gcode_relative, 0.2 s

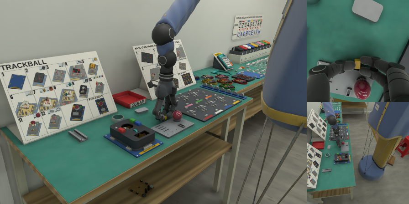R 550 -179 3, 0 1 -100, -11 -99 -1, 10, tips 0 -18 158, 15 15 160, -15 15 160. Camera 165 733 483, 40 -83 -38, -90 -44 3

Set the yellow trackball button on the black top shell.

G91 G1 X0.0 Y0.3 Z2.8 A0.0 B0.0 C0.0 S0.0
